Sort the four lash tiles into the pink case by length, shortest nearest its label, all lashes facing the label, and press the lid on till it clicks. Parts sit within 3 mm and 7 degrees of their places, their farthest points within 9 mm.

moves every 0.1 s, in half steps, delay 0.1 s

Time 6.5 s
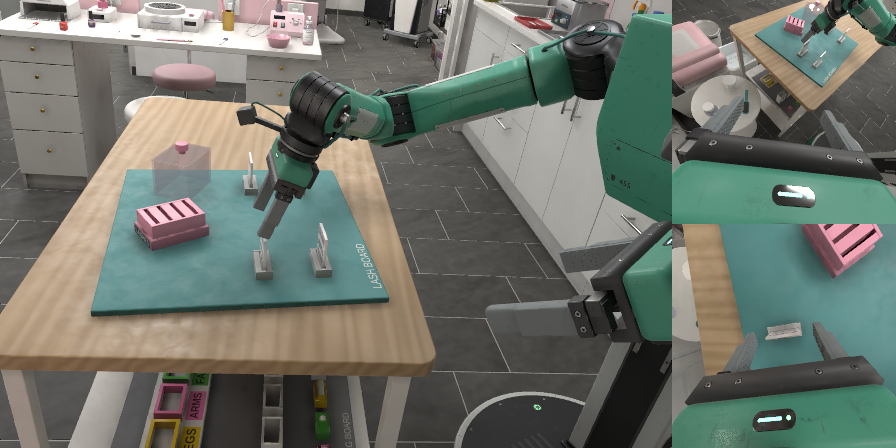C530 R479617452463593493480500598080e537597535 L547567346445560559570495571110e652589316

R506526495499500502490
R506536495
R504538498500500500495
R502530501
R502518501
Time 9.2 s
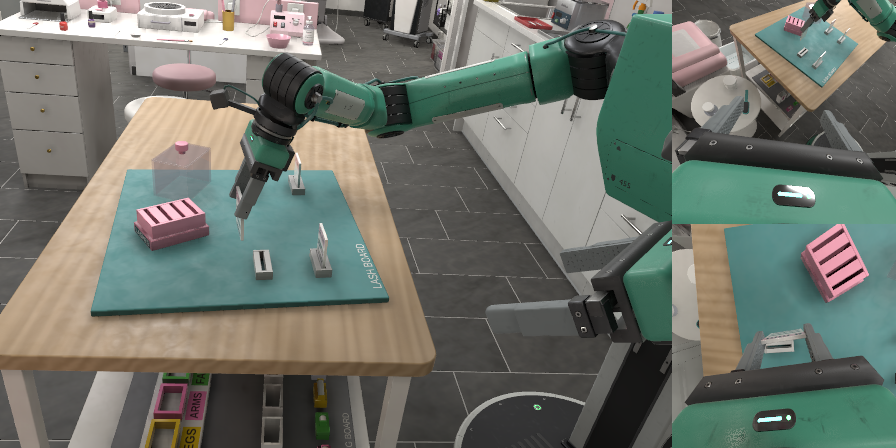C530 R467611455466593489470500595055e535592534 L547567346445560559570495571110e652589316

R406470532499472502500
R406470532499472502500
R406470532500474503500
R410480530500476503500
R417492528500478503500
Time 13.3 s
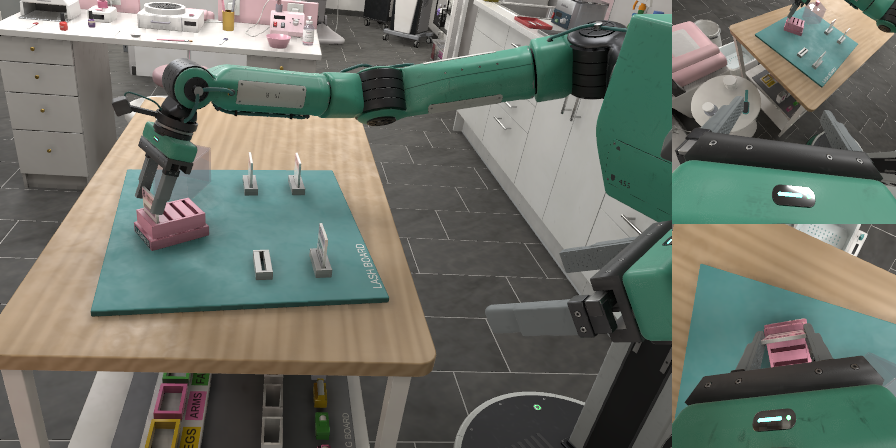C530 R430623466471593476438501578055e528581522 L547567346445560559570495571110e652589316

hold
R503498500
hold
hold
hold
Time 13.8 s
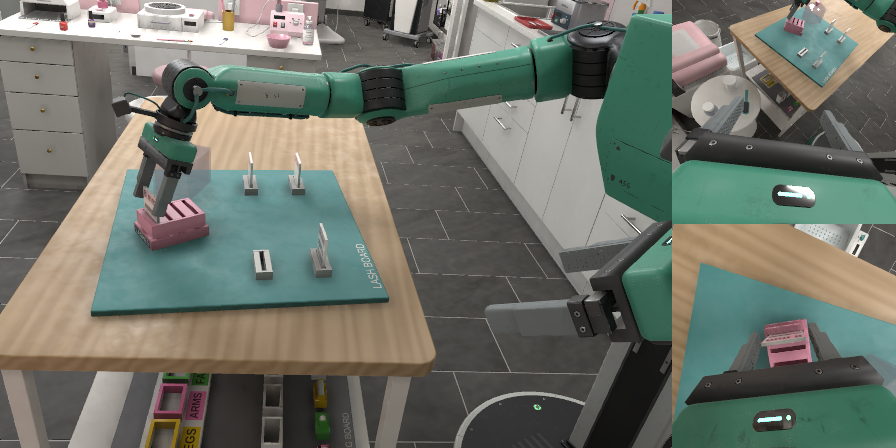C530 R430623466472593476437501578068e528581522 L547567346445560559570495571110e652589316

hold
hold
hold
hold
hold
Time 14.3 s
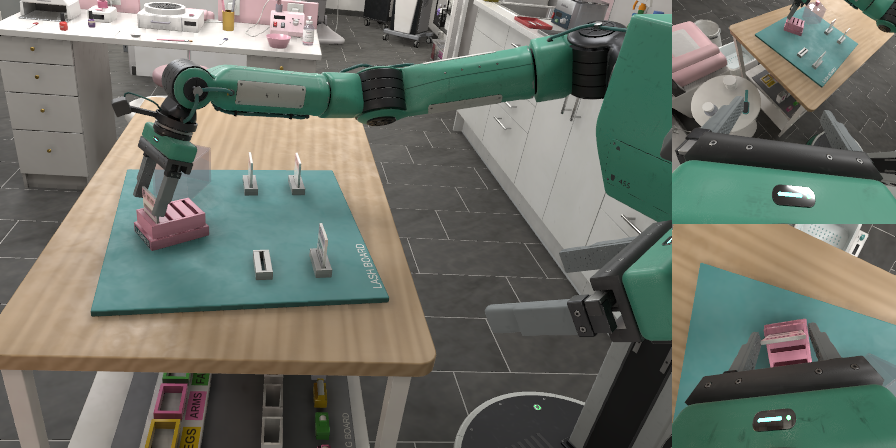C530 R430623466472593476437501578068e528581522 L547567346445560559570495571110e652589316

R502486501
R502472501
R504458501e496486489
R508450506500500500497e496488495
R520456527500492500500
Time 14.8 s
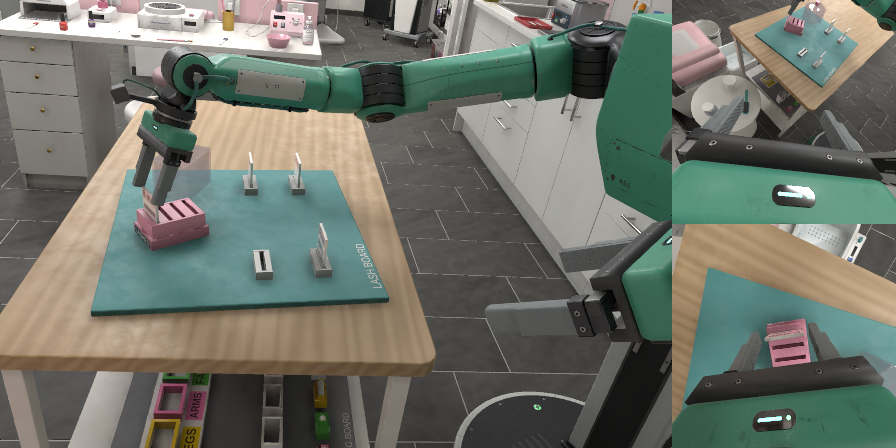C530 R430616466472593476437501578066e528579522 L547567346445560559570495571110e652589316

R533466552503482500488
R548484573505466496500
R556498585506452495484
R560504590504446495500
R561504588502444497491
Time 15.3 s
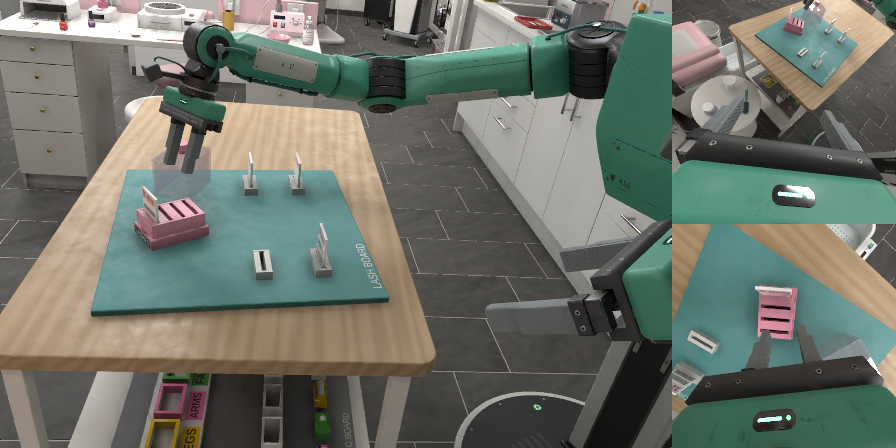C530 R441611483481594473418500557037e531580538 L547567346445560559570495571110e652589316

R561504588501444496500
R560504587500444497500
R558502589497444498500
R560502587494446498500
R558506583493452500500
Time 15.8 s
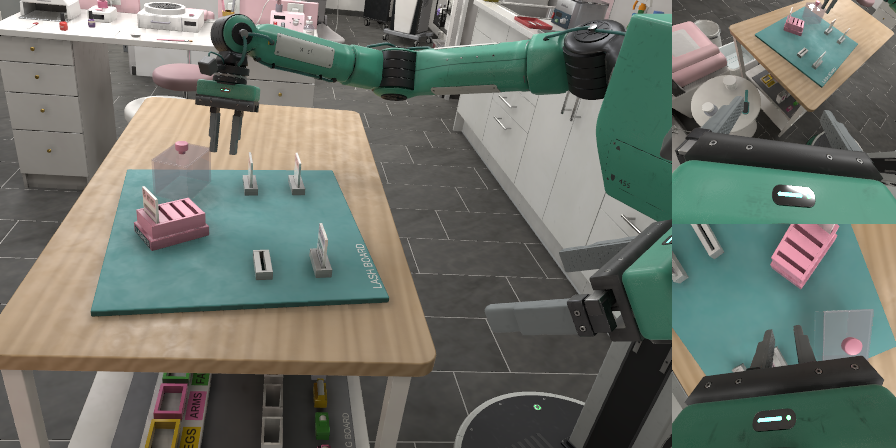C530 R456612507498594466400501507028e540580560 L547567346445560559570495571110e652589316

R552508577494458501500
R540516557496472499500
R524522535498488499500
R512520517e508512503
R505514504
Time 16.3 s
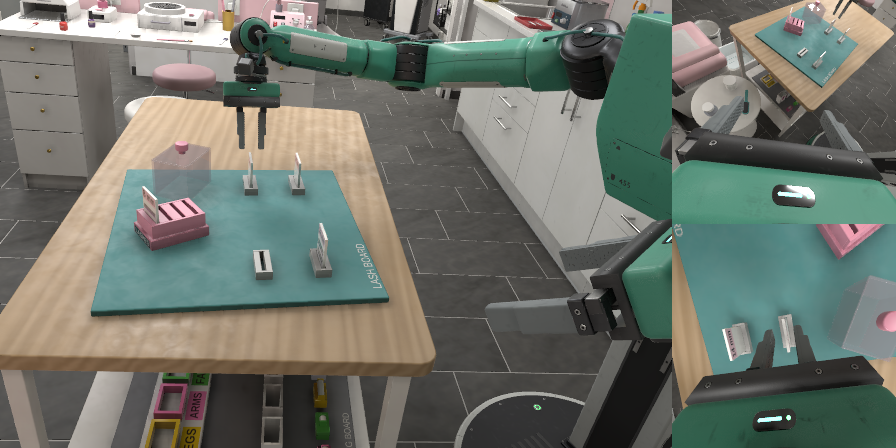C530 R466616523507593463402500481028e549578574 L547567346445560559570495571110e652589316

hold
R503500500
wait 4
R502496497
hold
R504498498
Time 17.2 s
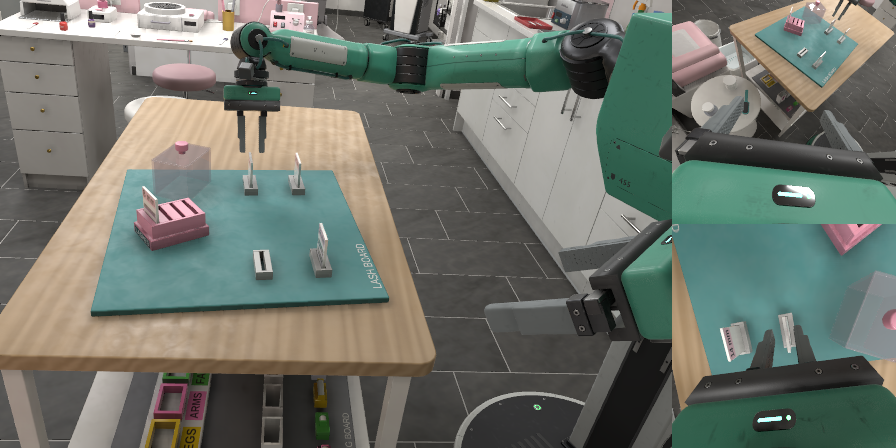C530 R466618523508593464402500481028e550580574 L547567346445560559570495571110e652589316

hold
hold
R502510501500498500500
R499524502499498502491
R499532502
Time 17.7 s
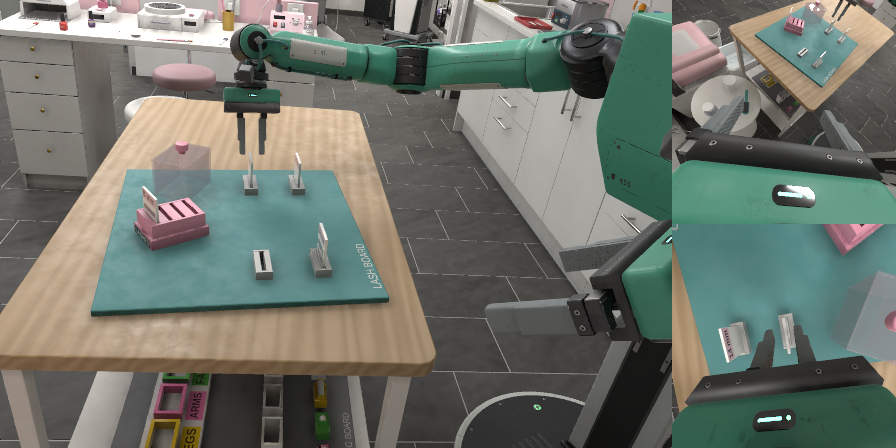C530 R466620523508593464402500480028e550580574 L547567346445560559570495571110e652589316

R502532501500498500491
R503524500
R501516498
R503506500
hold
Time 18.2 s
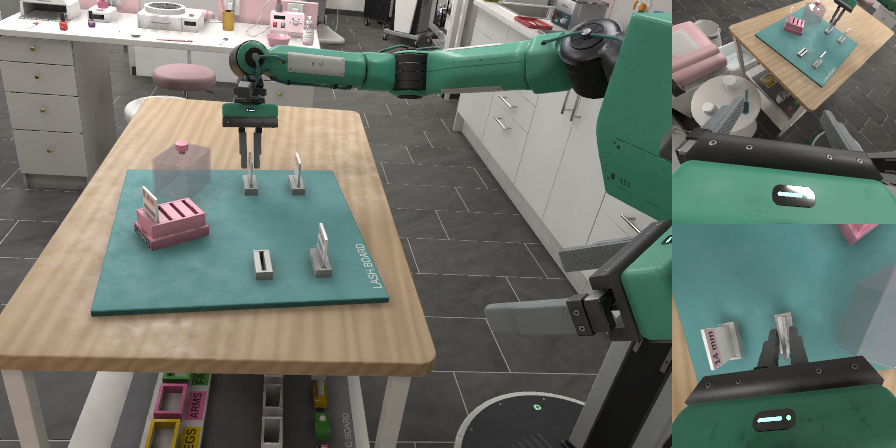C530 R466627523508593463402500479015e550583573 L547567346445560559570495571110e652589316

hold
R503496500500500500485
hold
hold
hold
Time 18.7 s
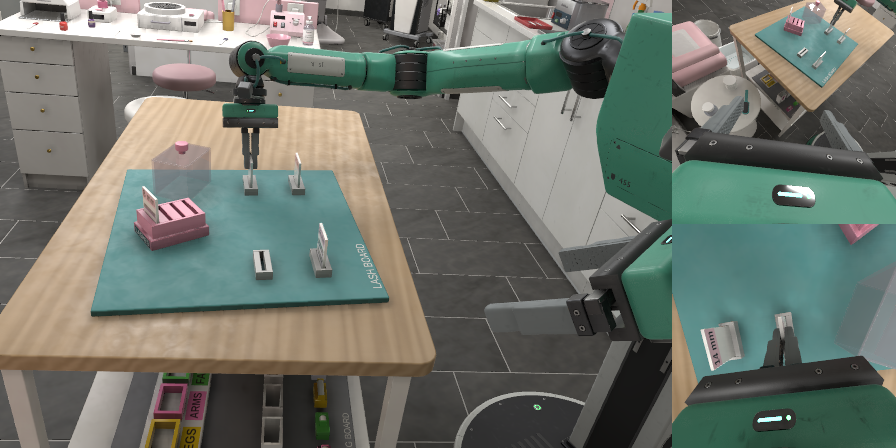C530 R466627523508593463402500479004e550583573 L547567346445560559570495571110e652589316

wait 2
R503488500
R503474500
R503460500
R501450496500504500500
R491448478505518496500
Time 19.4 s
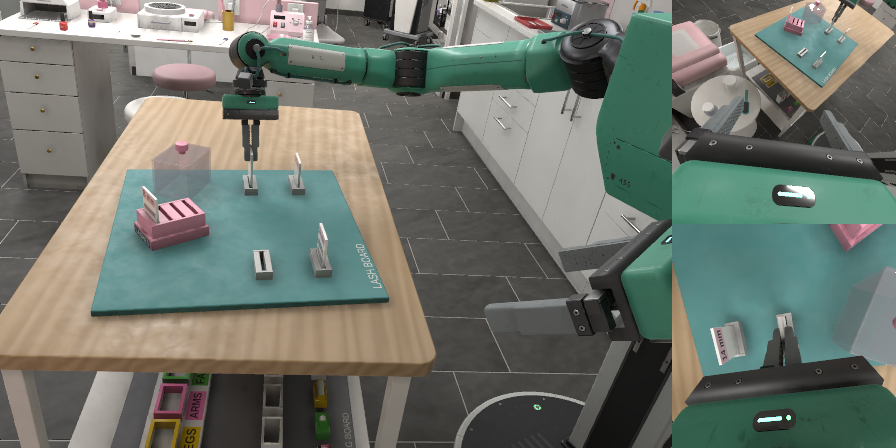C530 R466621523508593463402500479004e550581574 L547567346445560559570495571110e652589316

R480454460512534494500
R478468453517548490500
R478480456518558489500
R478486459517562490500
R479486462516562495500
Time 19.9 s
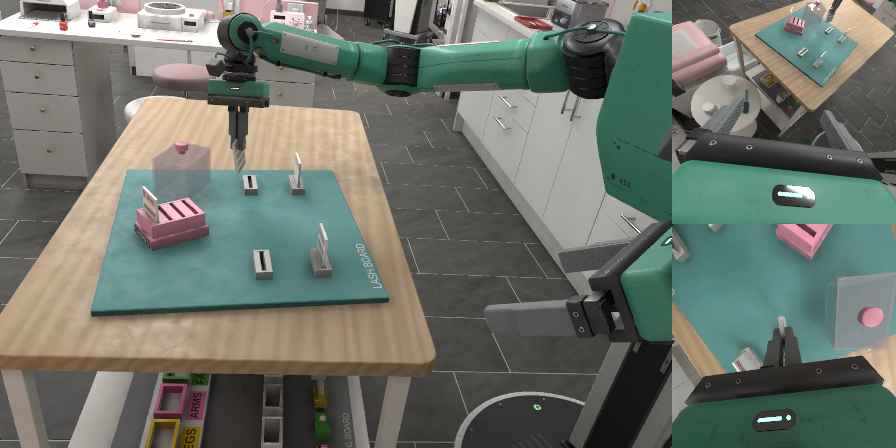C530 R460612513503596474403509521004e543579565 L547567346445560559570495571110e652589316

R480488463515562496500
R480488463515564496500
R479486462514564498500
R479486462514564501500
R479488462513564502500
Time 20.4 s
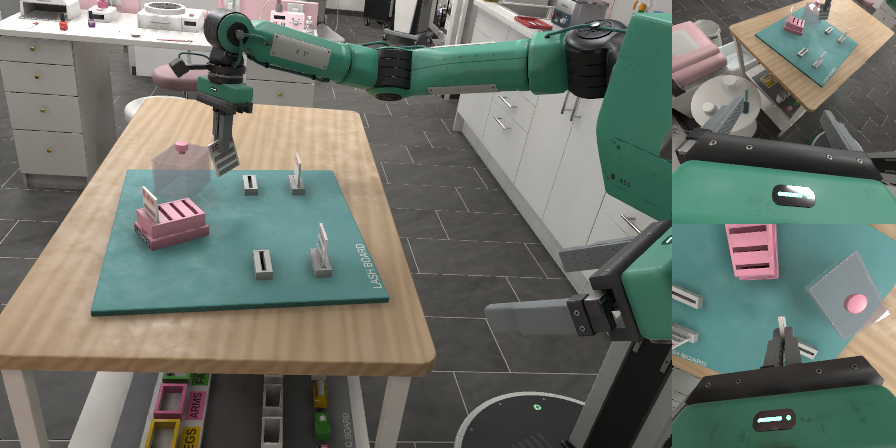C530 R453610502495599488433505574004e536578554 L547567346445560559570495571110e652589316

R479488462512564504500
R479486462510564507500
R479486462508564509500e481500436
R479486462509564512500
R479486462509564512500
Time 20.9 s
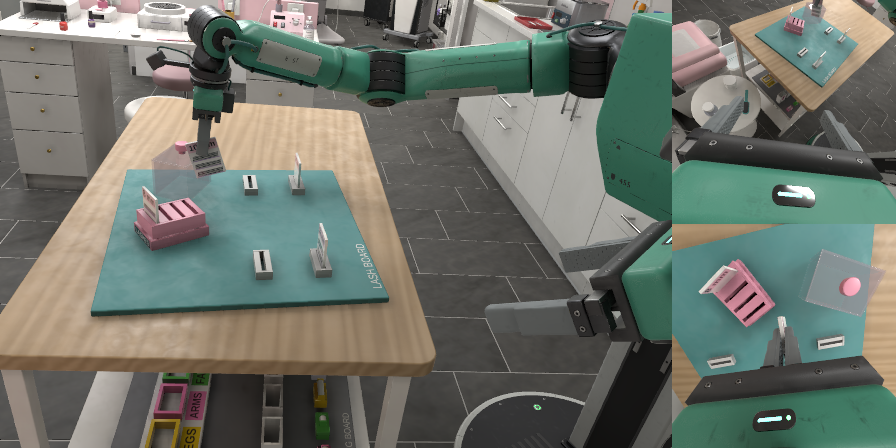C530 R447607492488599504488495599004e531577539 L547567346445560559570495571110e652589316

R480484463508564513500
R482486461505562516500e484480438
R479488462504562518500e487472440
R479488462503562520500e488470436
R478494459503562522500e488468429
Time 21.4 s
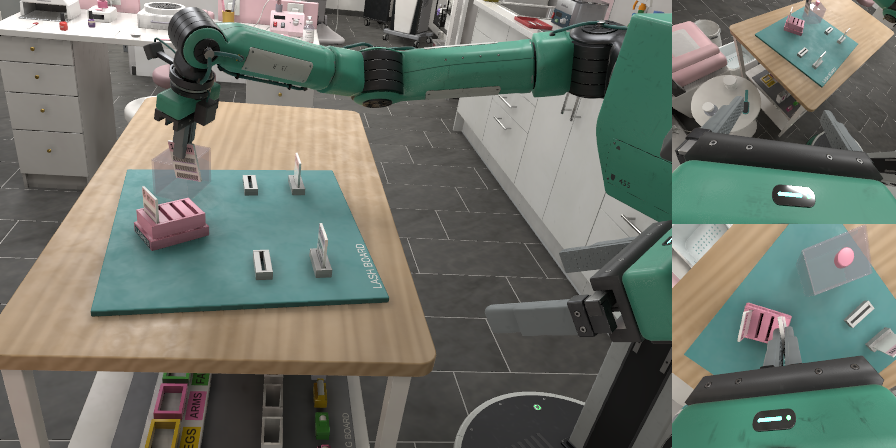C530 R440604481482596519547492588004e526573523 L547567346445560559570495571110e652589316

R477502458503558522500e493468422
R480514463501542518500e496478429
R488526473500526513500e501492446
R496524489
R500514500499502502500
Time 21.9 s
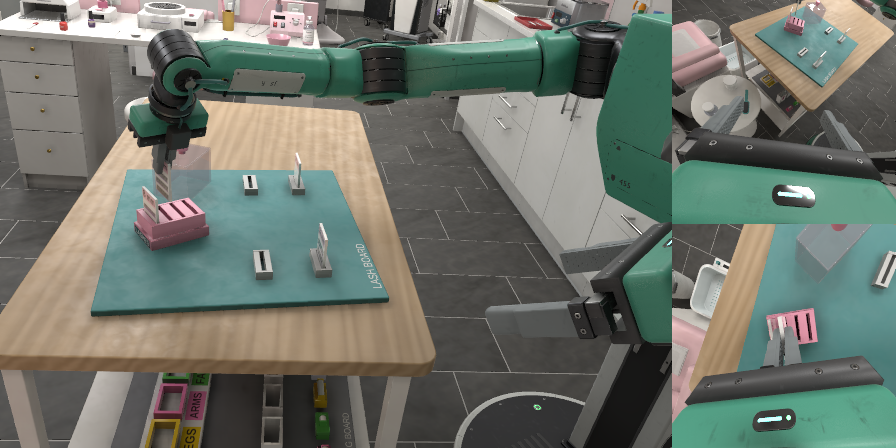C530 R435608471477593530579500562004e525567507 L547567345445560559570495571110e652589316

R503506502
hold
hold
hold
R504502501
R504506501
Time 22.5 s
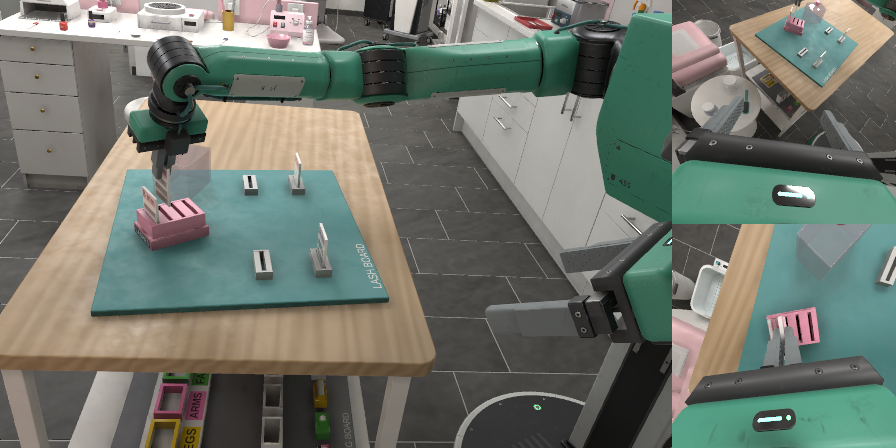C530 R435610471477593530579500562004e525567507 L547567345445560559570495571110e652589316

R503506502
R502506501500500497500
R504506501
R504506501
R503506502
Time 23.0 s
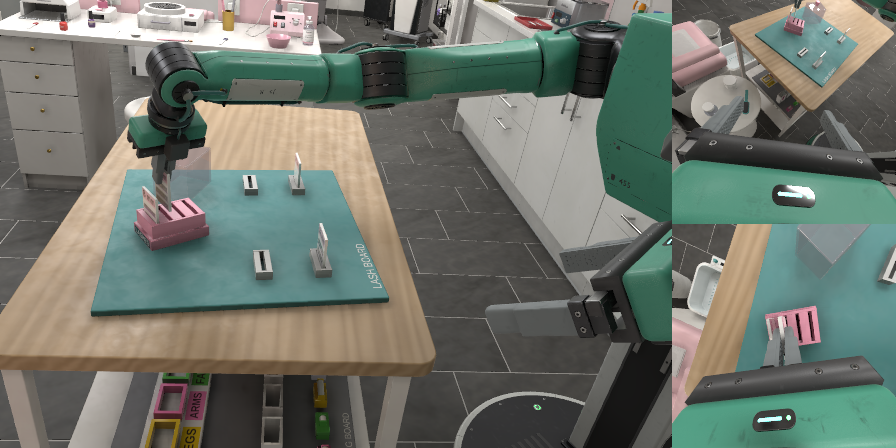C530 R435612471478593529579499562004e526568506 L547567345445560559570495571110e652589316

R503506502
R503508502
R503508502
R503508502
R504508501
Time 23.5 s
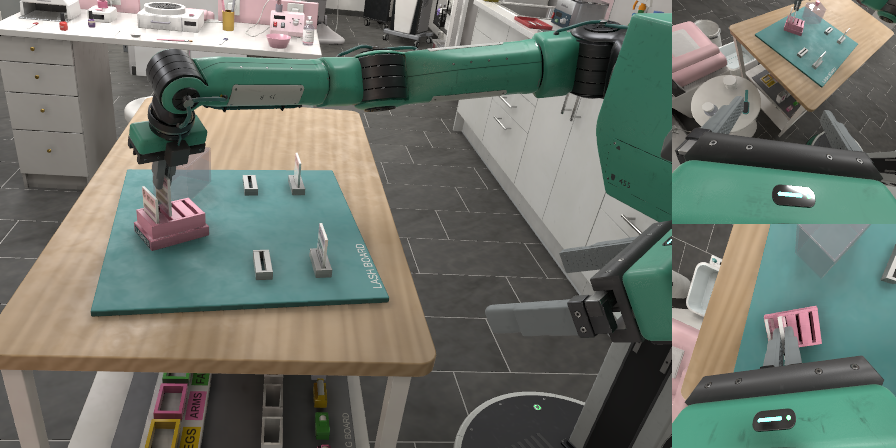C530 R435615471478593530579499562004e526569506 L547567346445560559570495571110e652589316

R504508501
R503508502
R503508502
R504508501
R503508500
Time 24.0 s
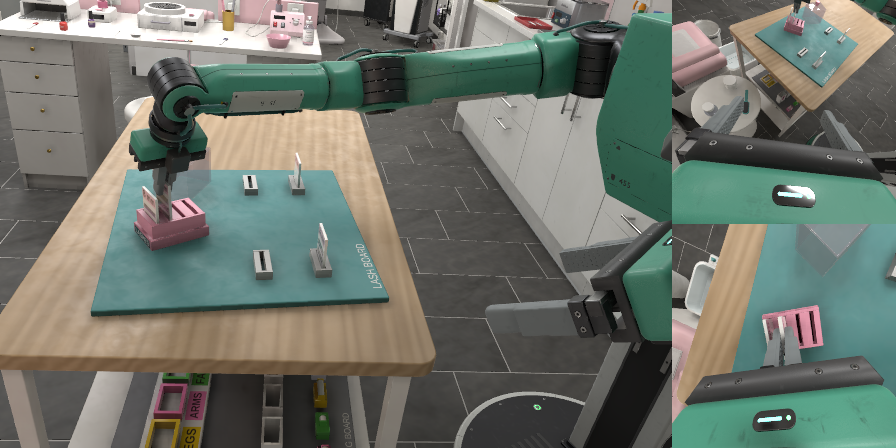C530 R435618471478593530579499562004e526571506 L547567346445560559570495571110e652589316

R502508501
R503508502
R503508502
R503508502
R504508501
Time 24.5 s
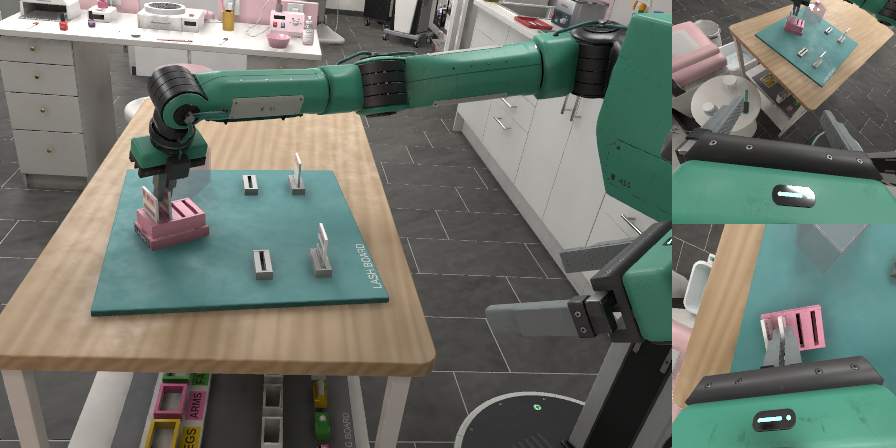C530 R435621471478593530579499562004e526572505 L547567346445560559570495571110e652589316

R504508501
R503506502
R503504502
hold
hold
R504500501500500500511
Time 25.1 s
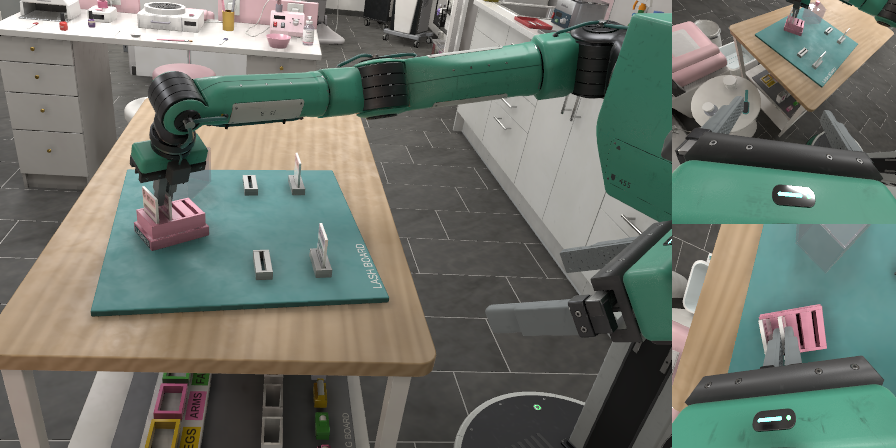C530 R435623471478593530579499562004e526573505 L547567346445560559570495571110e652589316

hold
hold
R502496501
hold
hold
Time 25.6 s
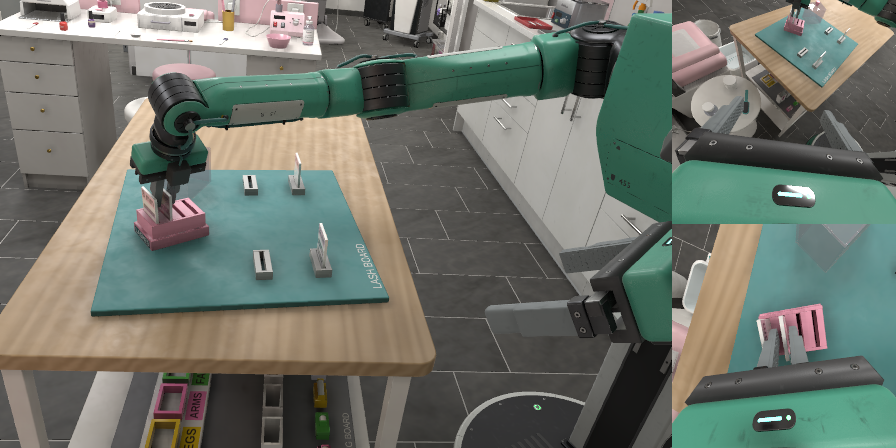C530 R435623471478593530579499562015e526573505 L547567346445560559570495571110e652589316

hold
hold
hold
R505498504
hold
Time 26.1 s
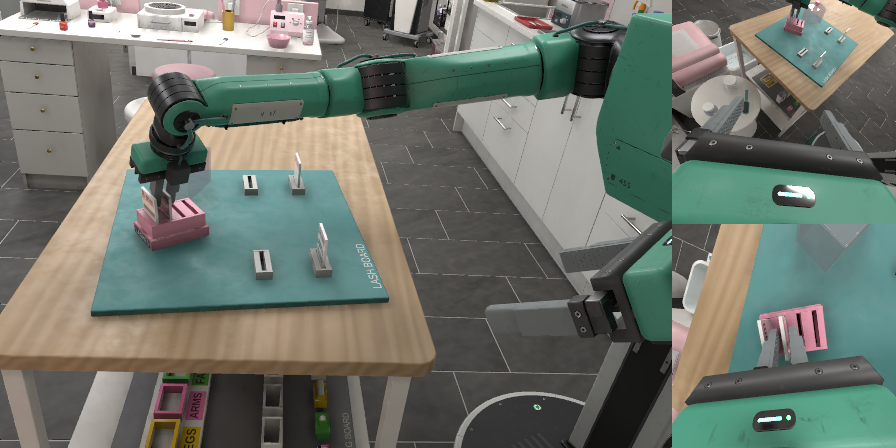C530 R435623471478593530579499562015e526573505 L547567346445560559570495571110e652589316

hold
hold
hold
R503486502
R503472502
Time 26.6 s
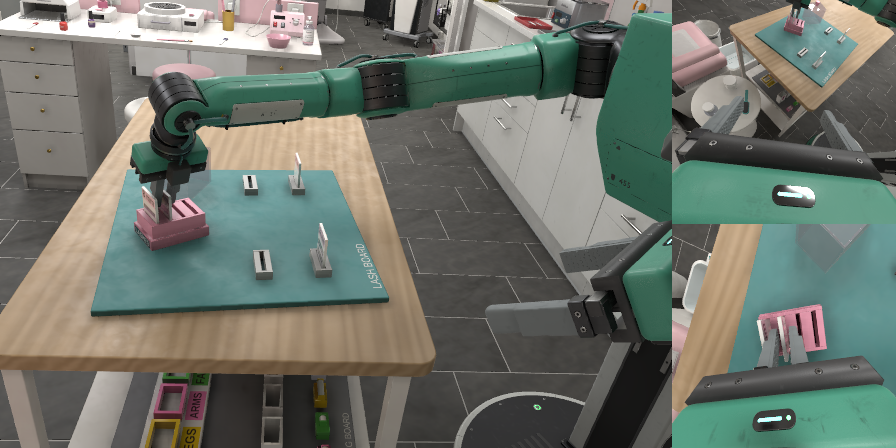C530 R435623471478593530579499562015e526573505 L547567346445560559570495571110e652589316

R503458502
R507448500498498499504
R531442496498490499500
R560446490498482496521
R586468485498466493500
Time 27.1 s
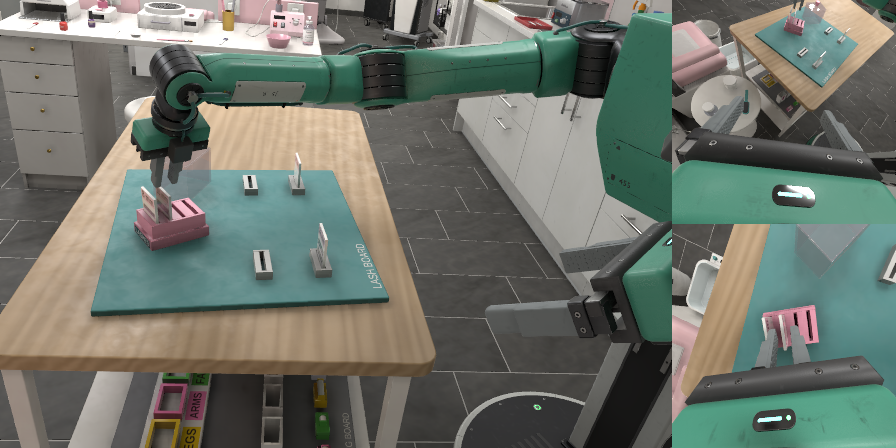C530 R437611471477593528577499564019e526570510 L547567345445560559570495571110e652589316

R606486479496452492525
R615500476495446494500
R615504476496446495517
R615506476498446496500
R615504474500444497500
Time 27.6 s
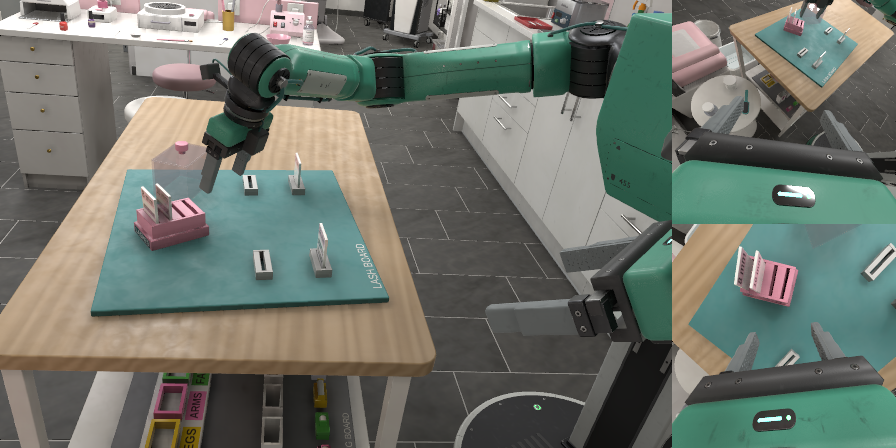C530 R464607465472595515543499590078e529577533 L547567346445560559570495571110e652589316

R615504474498444499500
R615506476499446502500
R611514478500450503500
R600524480500456503500
R569534484499470502500
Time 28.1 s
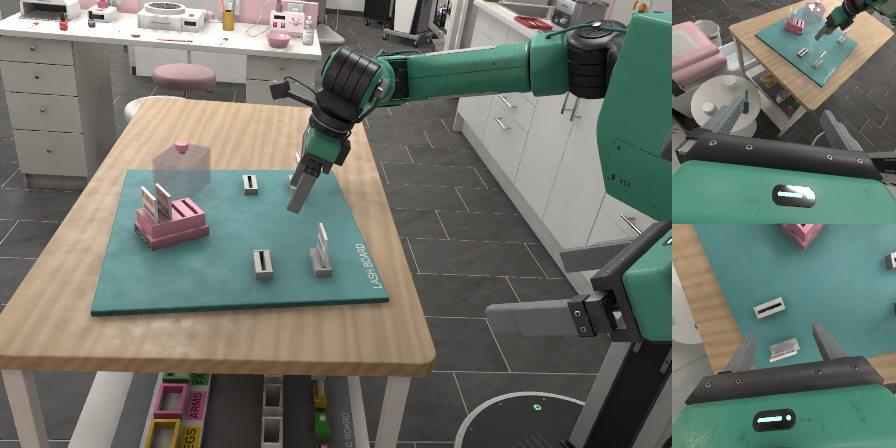C530 R494609458466594499494499600078e534581547 L547567346445560559570495571110e652589316

R539540492499486502500
R518532496
R508518499
hold
hold
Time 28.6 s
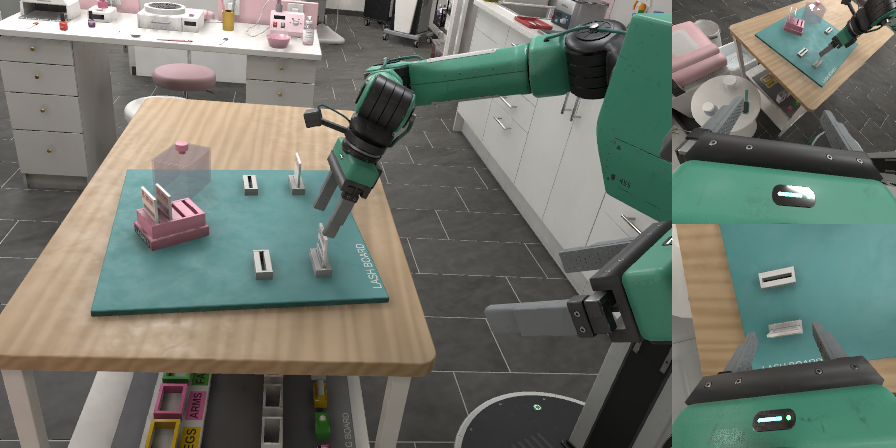C530 R504617456465593494480499598078e536584550 L547567346445560559570495571110e652589316

R502500501
hold
hold
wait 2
R500498500
hold
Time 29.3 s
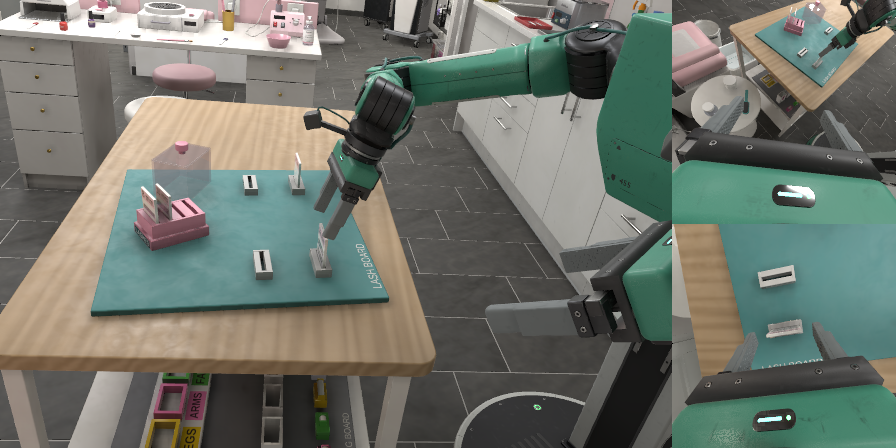C530 R504617456465594494480499598078e537585550 L547567346445560559570495571110e652589316

hold
hold
R500510500
R500526497497500500491
R501534498
R502534501500500500496
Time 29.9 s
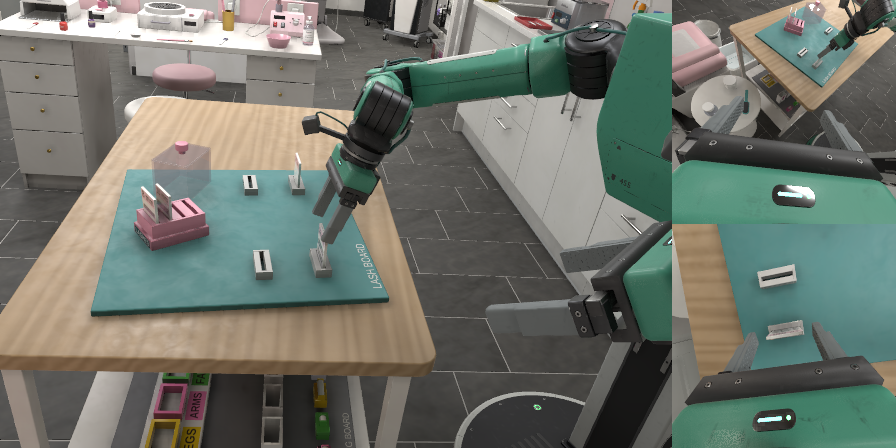C530 R504620455465594493480500598070e537586550 L547567346445560559570495571110e652589316

R502528501
R502516501
R502506501
hold
hold
